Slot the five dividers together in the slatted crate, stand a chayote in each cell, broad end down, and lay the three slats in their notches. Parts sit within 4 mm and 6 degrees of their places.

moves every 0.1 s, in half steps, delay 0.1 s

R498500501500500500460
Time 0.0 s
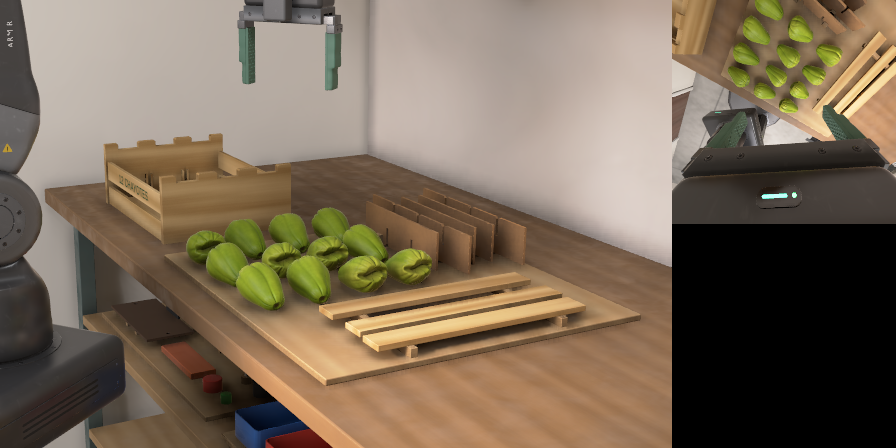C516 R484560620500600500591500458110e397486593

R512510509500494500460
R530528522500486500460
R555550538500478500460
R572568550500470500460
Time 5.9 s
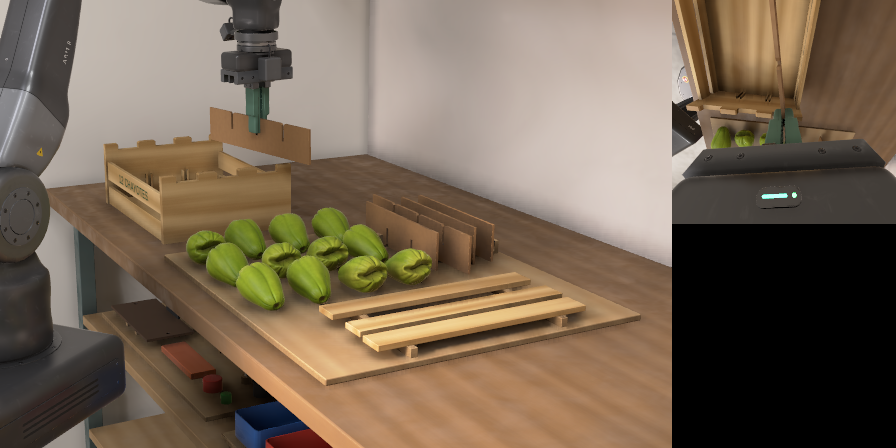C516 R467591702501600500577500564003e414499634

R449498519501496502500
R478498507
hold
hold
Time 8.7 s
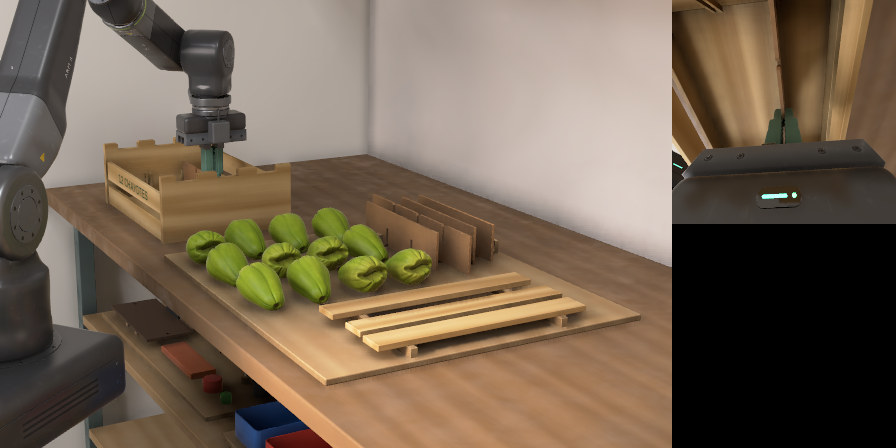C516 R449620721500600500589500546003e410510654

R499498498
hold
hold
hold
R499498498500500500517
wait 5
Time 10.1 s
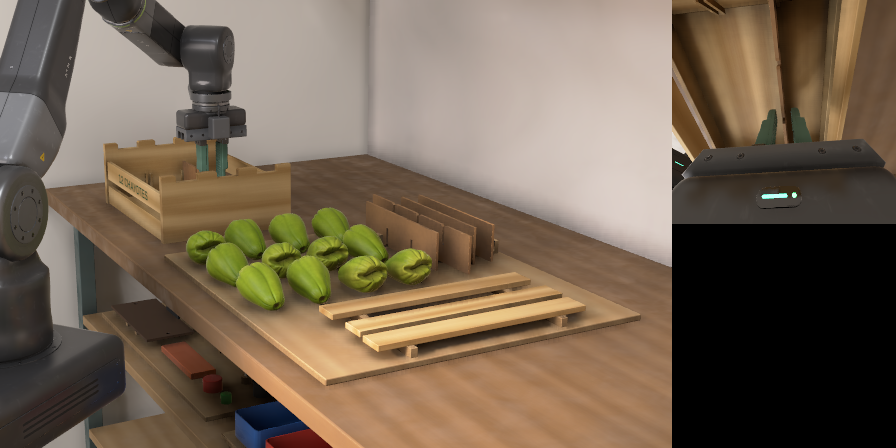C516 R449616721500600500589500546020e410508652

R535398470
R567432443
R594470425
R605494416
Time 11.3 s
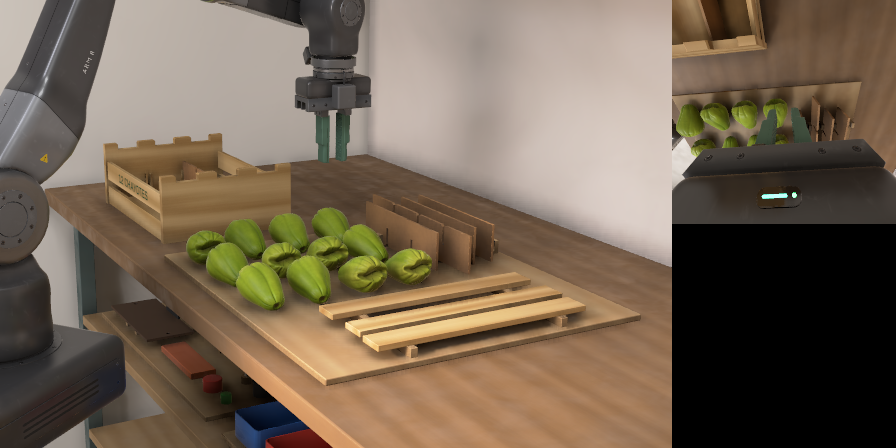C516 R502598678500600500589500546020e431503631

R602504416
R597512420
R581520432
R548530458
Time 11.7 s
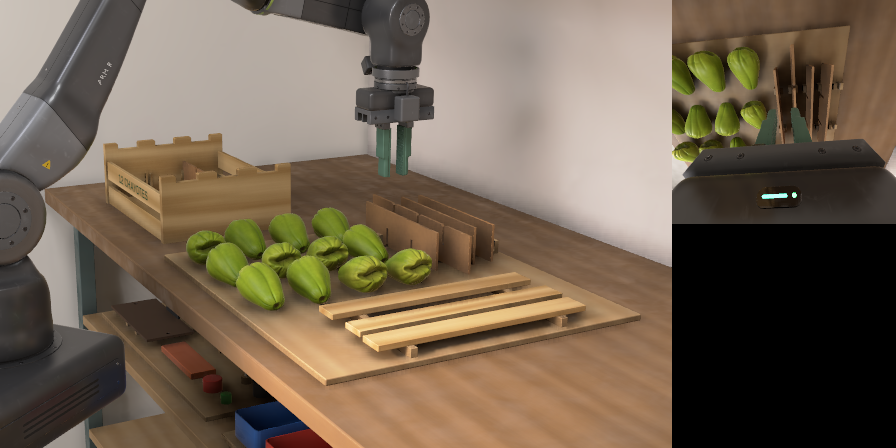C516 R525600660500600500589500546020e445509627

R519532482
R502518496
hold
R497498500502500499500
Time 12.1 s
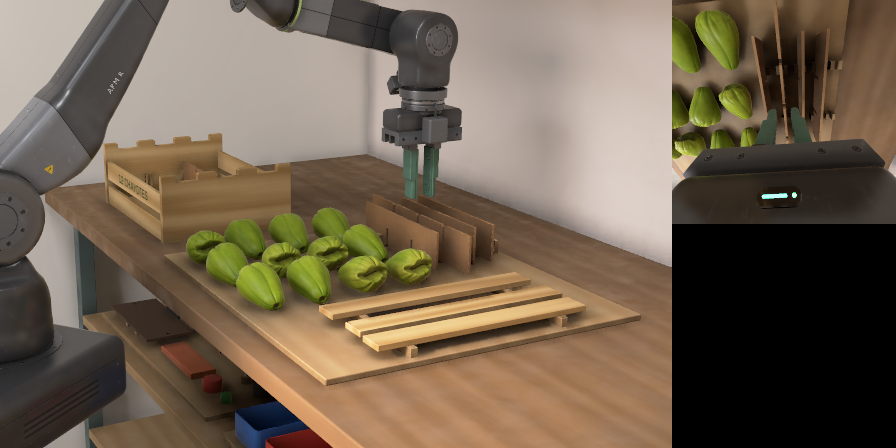C516 R532606655500600500589500546020e451513626

R497498500
hold
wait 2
R496498501
hold
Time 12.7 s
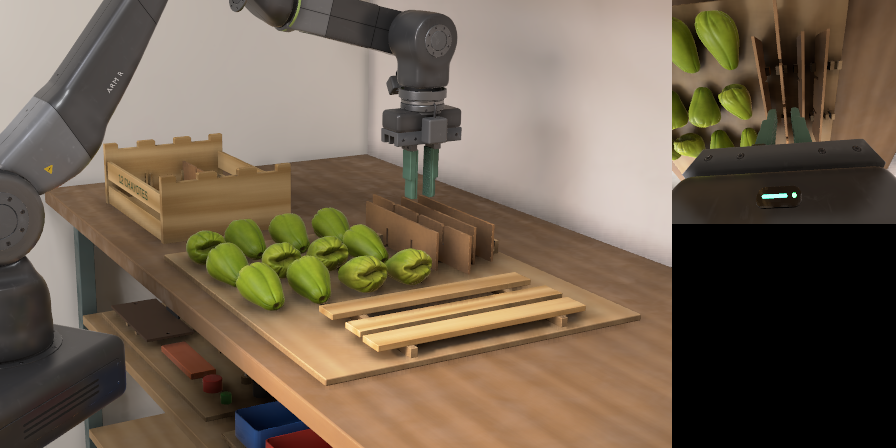C516 R532606655500600500589500546020e450512626

hold
hold
R497518500
R498540501
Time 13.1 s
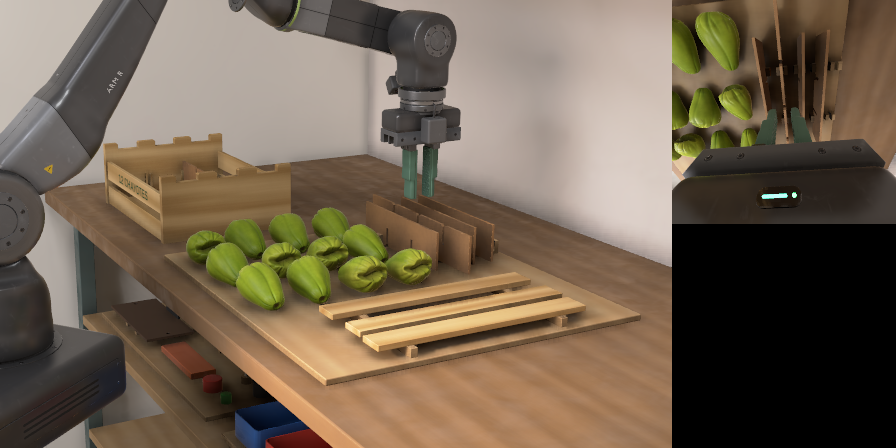C516 R532606655500600500589500546020e450512626

R498550501
R497546500
R497532500
R497522500500500500480
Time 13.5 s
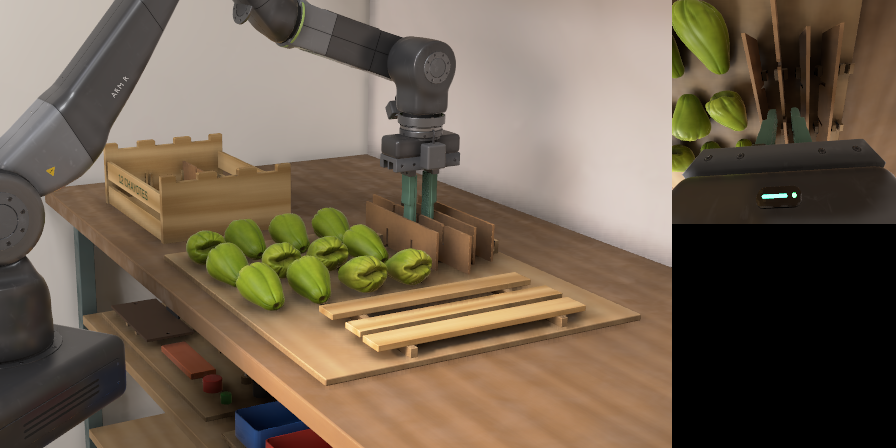C516 R532616655500600500589500546020e453515627

hold
hold
hold
R499498498
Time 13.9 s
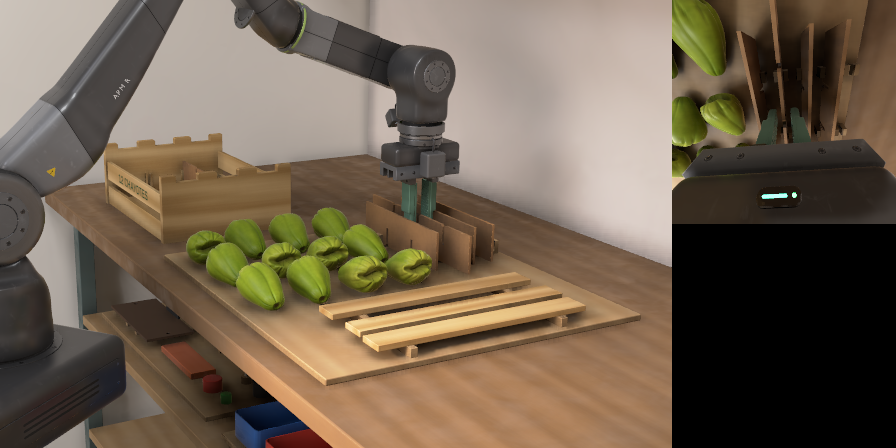C516 R532619655500600500589500546008e454516628

hold
R497494500
R497470500
R497438500
R494404499
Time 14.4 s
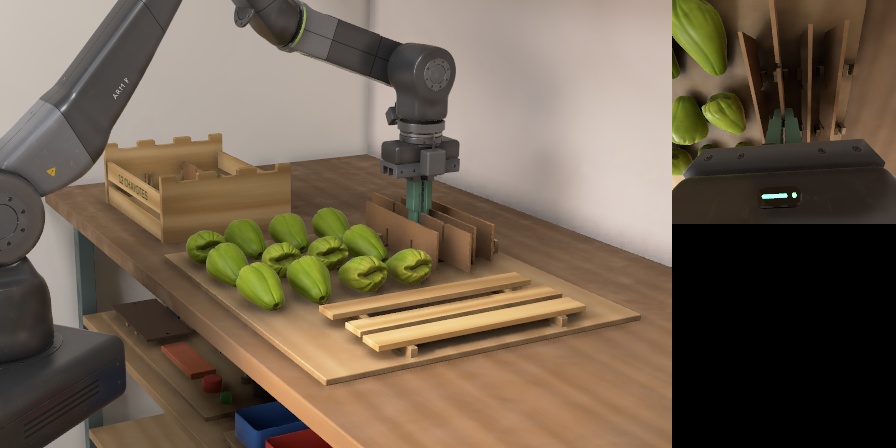C516 R532616655500600500589500546003e453516628

R485386504
R456394519500498500500
R423420535500494500500
R396458545500492500500
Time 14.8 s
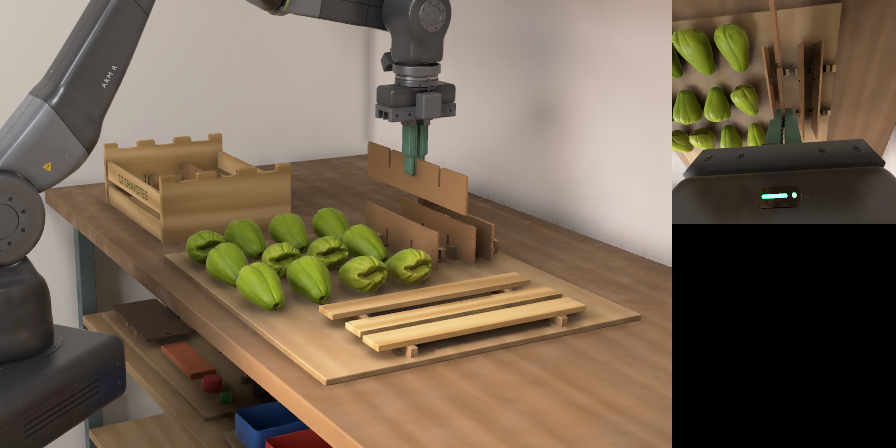C516 R528595657500600501589500546003e445508624

R385486551498492501500
R381498555498492501500
R379500553501490502500
R378500552501490502500
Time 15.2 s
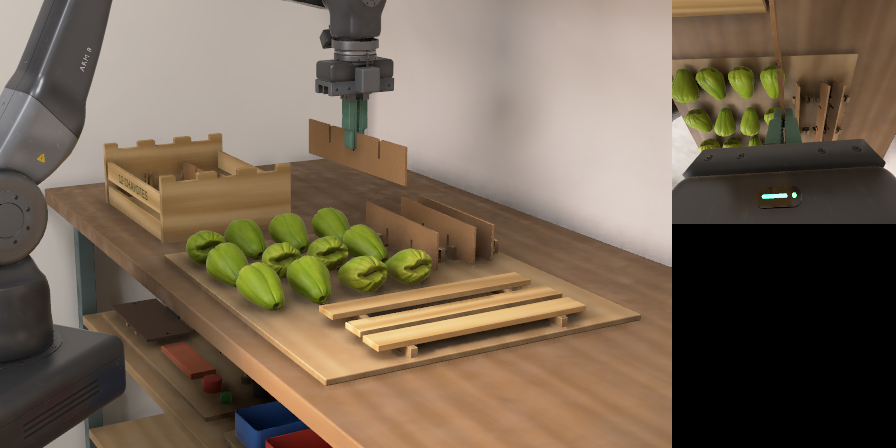C516 R504590668500600499586500551003e429500624

R378500552500490500500
R379500553500490500500
R381500552501492502500
R382500554501492502500
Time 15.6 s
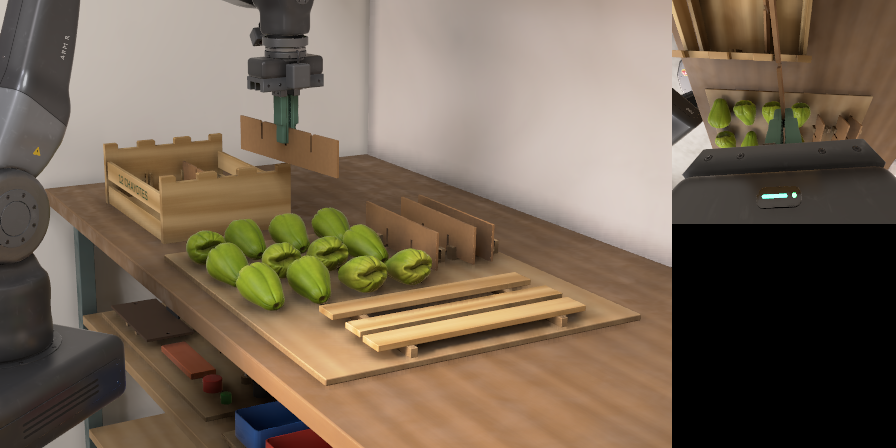C516 R478590679501600500582500558003e415494623

R382500554501490502500
R387500550501492502500
R400498545501492502500
R426500532
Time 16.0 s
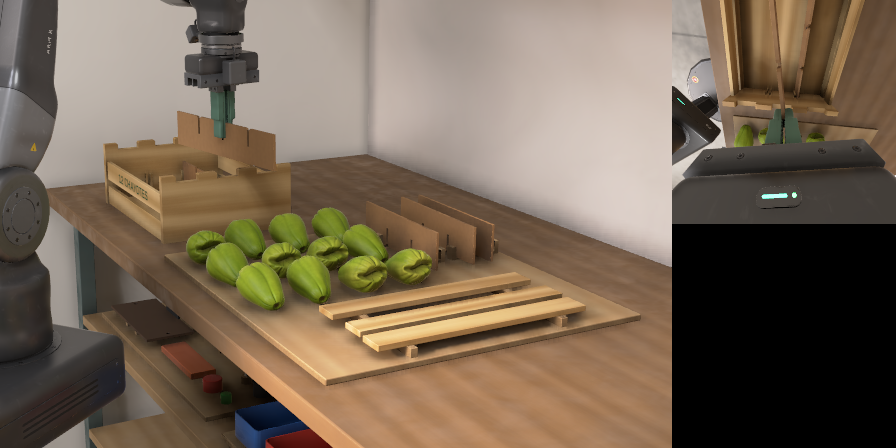C516 R453590691501600500578500563003e404492623

R455500520500496500500
R481498508
R494498502
hold
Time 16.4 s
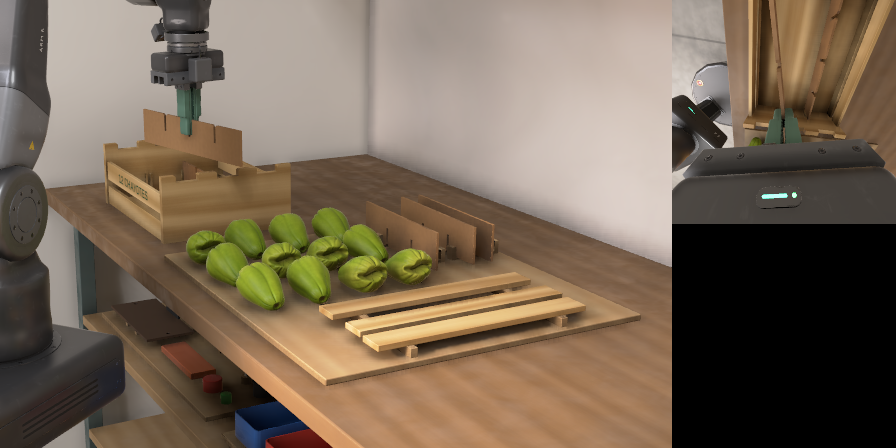C516 R442591696501600500576500565003e401492623

hold
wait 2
R502500496
hold
hold
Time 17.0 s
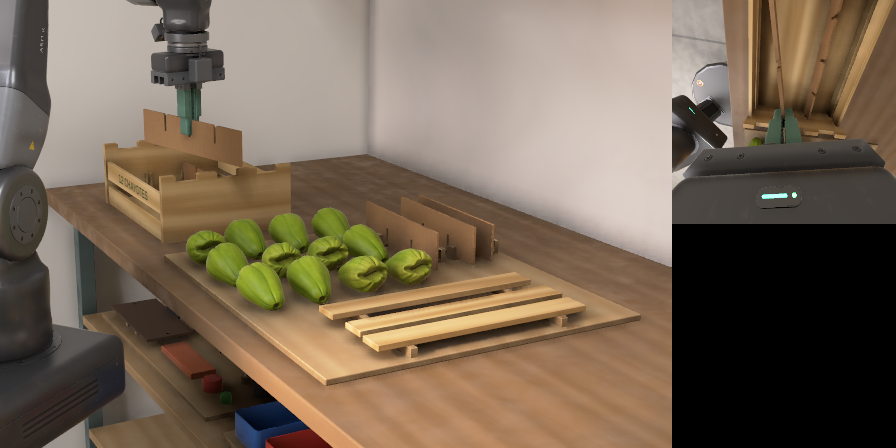C516 R442591696500600500576500565003e401492623

hold
R481498535
R464498568
R459502575
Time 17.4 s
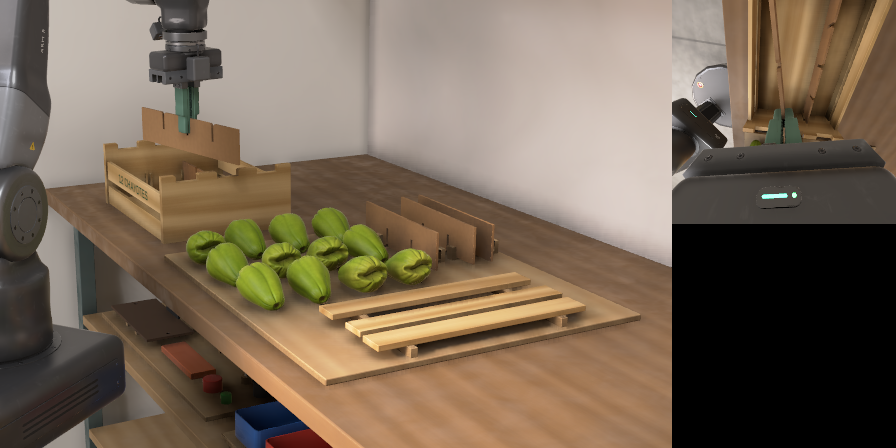C516 R440590701500600500576500565003e401493625

R467504561501500502500
R479510539
R489518519
R495522504
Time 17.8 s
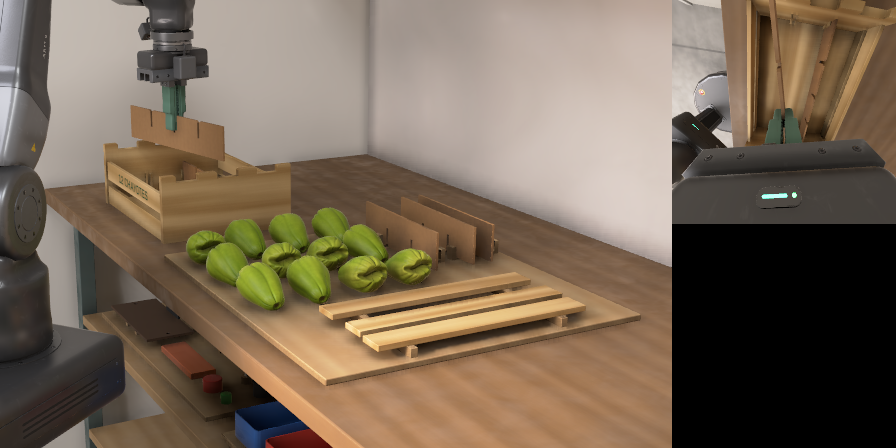C516 R434592713500600500576500565003e400496634

R499524498
R499530498500502500500
R499534498500506500500
R499532498500514500500
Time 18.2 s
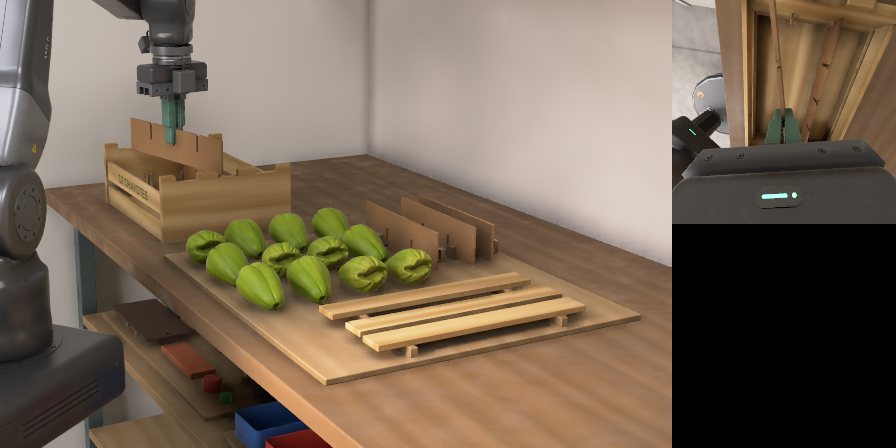C516 R434599713500600500576500564003e400498637

R500526497502524499500
R500524497502528499500
R500526497500526500500
R500532497500516500500
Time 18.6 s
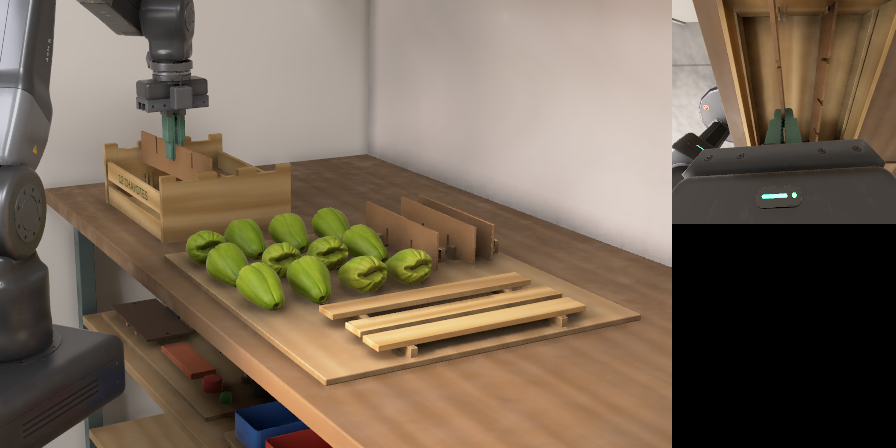C516 R434605713500600500586500551003e401499640

R500536497
R499540498
R499542498
R500548497501500502500
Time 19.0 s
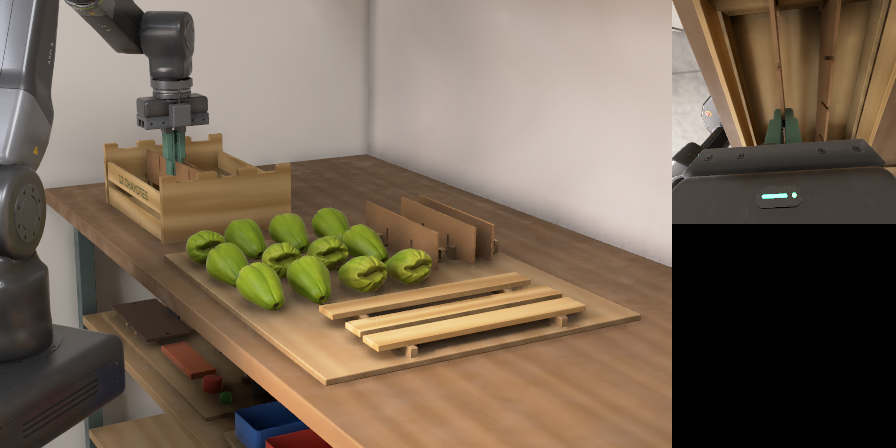C516 R434612713501600500589499546003e401501643

R502562496
R502540499
R500508497
R500502497
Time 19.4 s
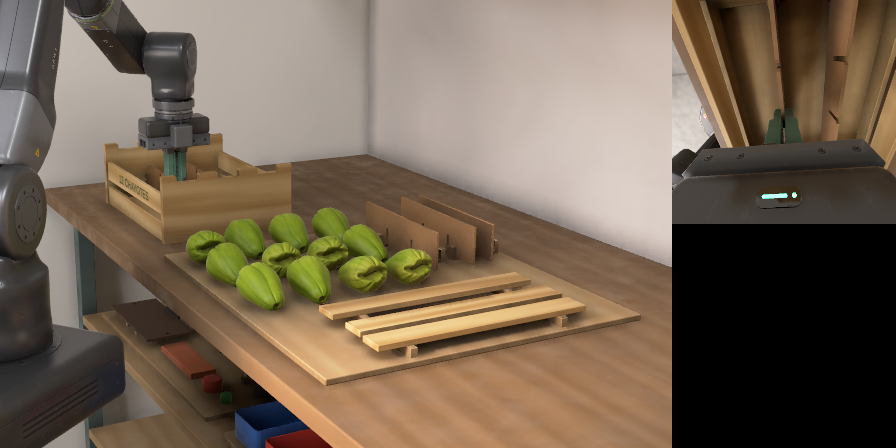C516 R434620713500600501589500546003e402504647

hold
R499498498500500500500
hold
hold
hold
R502498499500500500517
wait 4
R499500498
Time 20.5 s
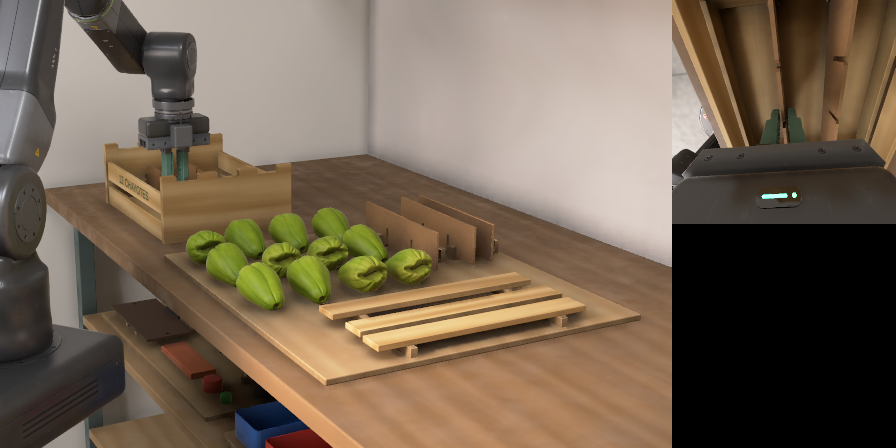C516 R434620713500600501589500546020e402504647

R499498498
R500476497
R500448497
R507416492
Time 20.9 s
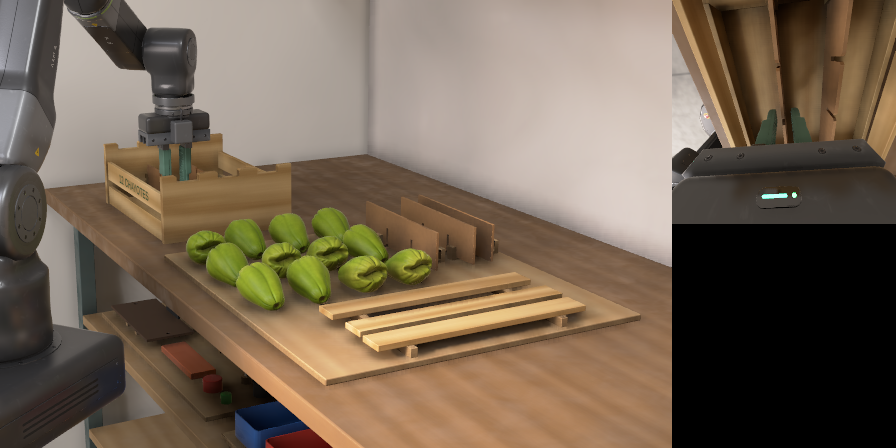C516 R434617713500600501589500546020e402503646

R517394489
R550410474
R585446457
R609478448
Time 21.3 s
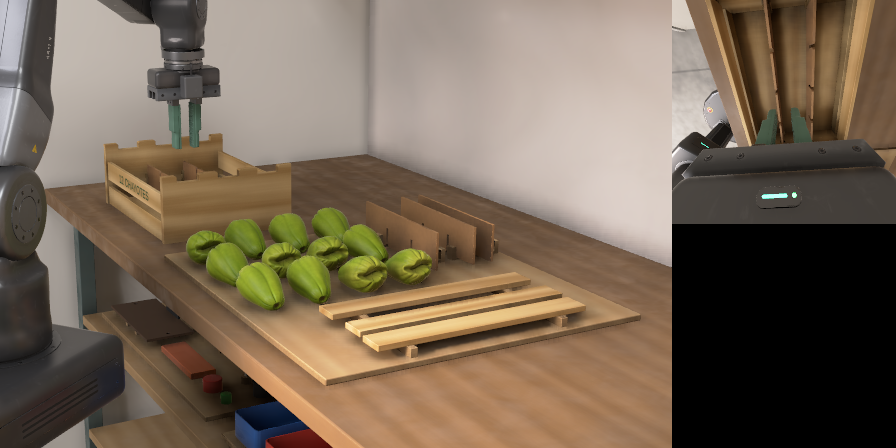C516 R441598709500600501589500546020e402498636

R615494443
R616504440
R616504440499502498500
R615504443
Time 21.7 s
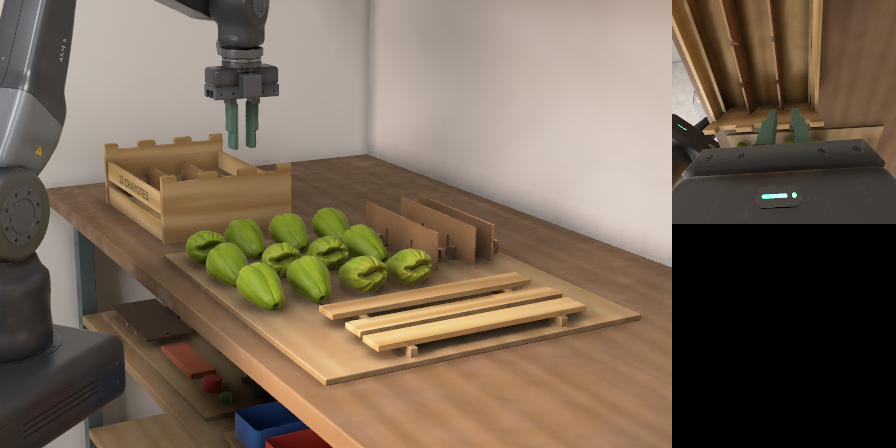C516 R466597697499600501589500546020e412498633

R615504443
R615502443
R614502442
R614504442
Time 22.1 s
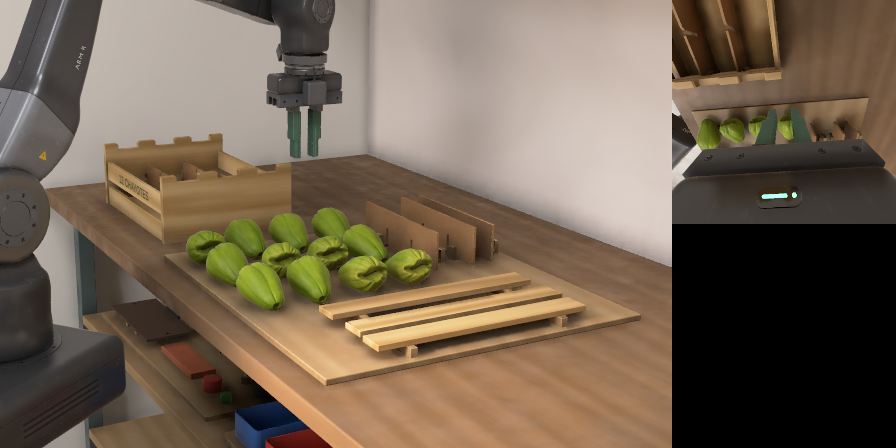C516 R492598685499600500589500546020e424501632

R615504443
R614502444
R613502443
R613502443
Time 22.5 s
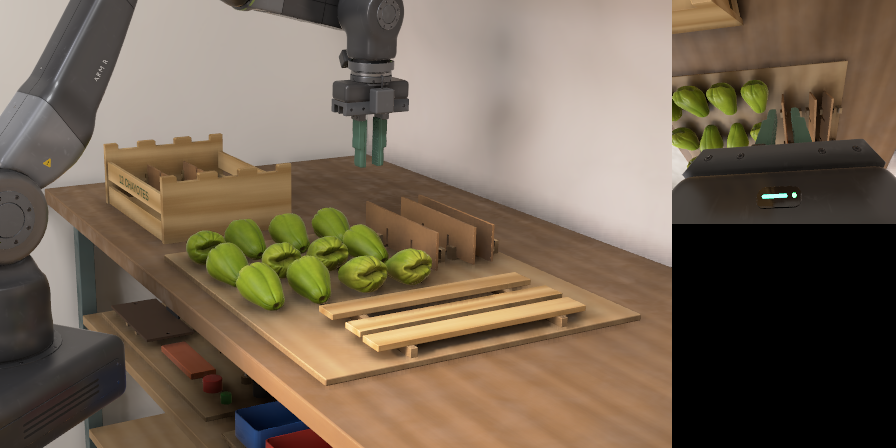C516 R517599673499600500589500546020e438507632

R613504443
R608508447
R600516450
R569526464
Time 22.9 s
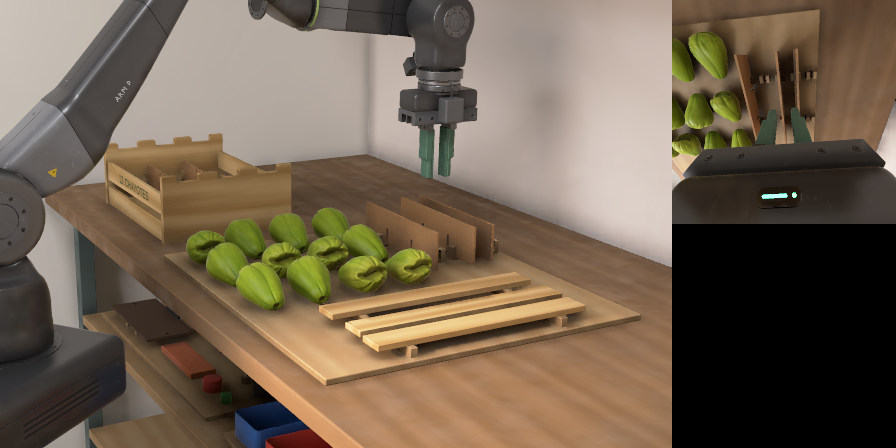C516 R541600661499600500589500546020e455518630

R532532483
R508522497
hold
R499500498
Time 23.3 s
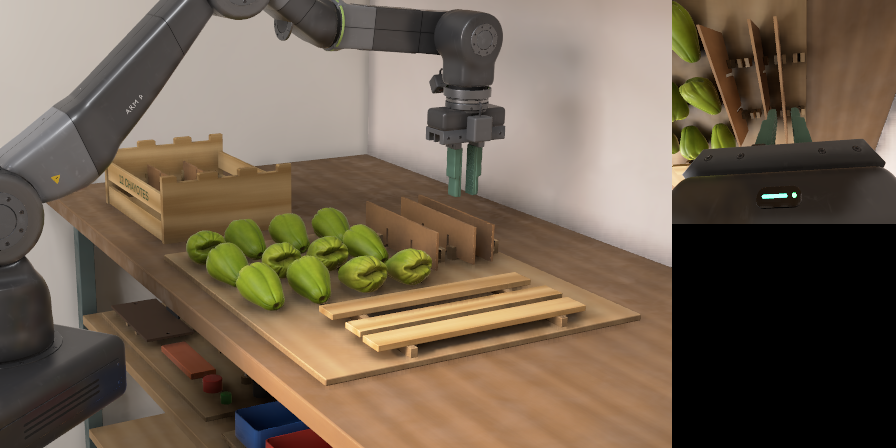C516 R548606658500600500589500546020e463525630

hold
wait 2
R494498499
R493496501
hold
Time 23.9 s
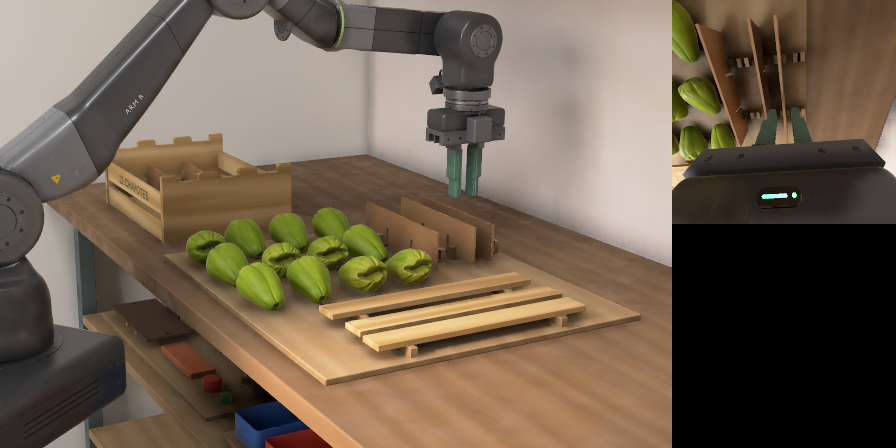C516 R548606658500600500589500546020e463525630

hold
hold
R491516512
R486536524
R487546523
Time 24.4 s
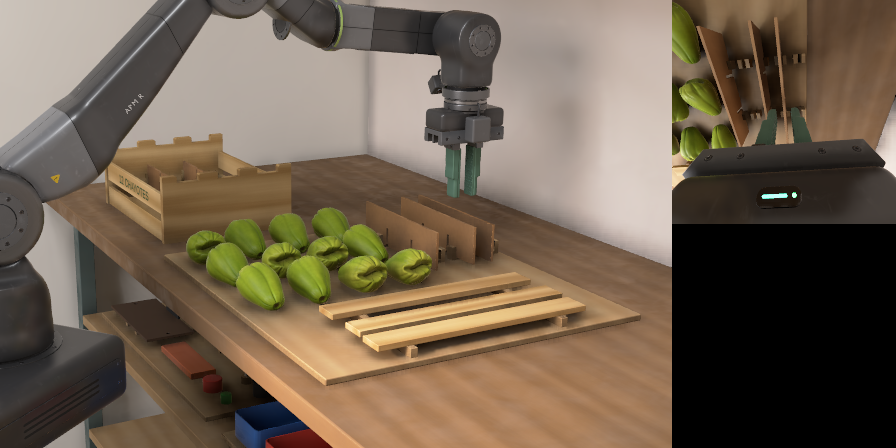C516 R548607659500600500589500545020e462525630

R491544512
R494534502
R497524500500502500480
R497510500
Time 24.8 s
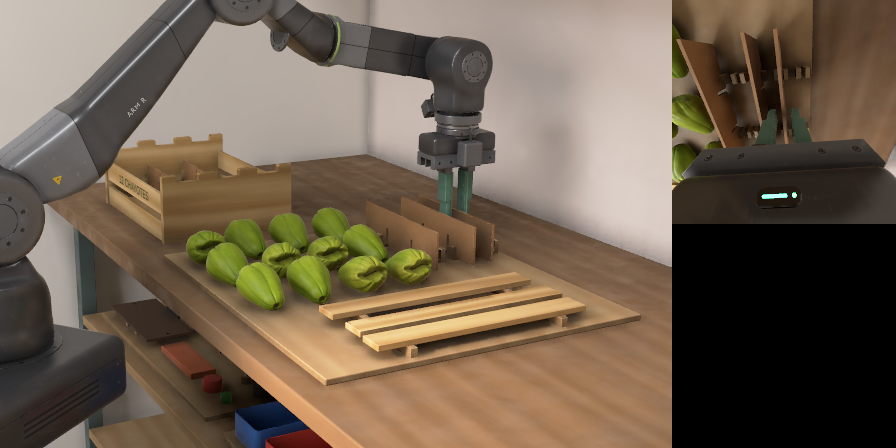C516 R546617662500600500589500546020e463528633

hold
hold
R499492498
R499468498
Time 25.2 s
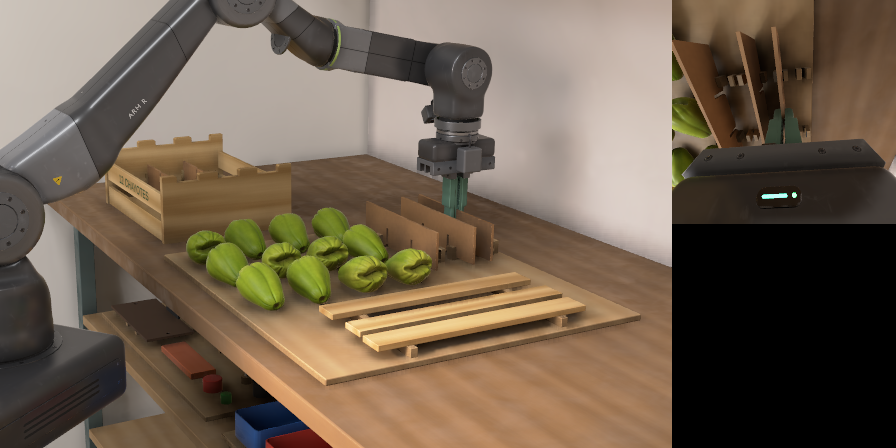C516 R546618662500600500589500545003e463528633

R497438500
R494404502
R486386505500502500500
R457394523500512500500
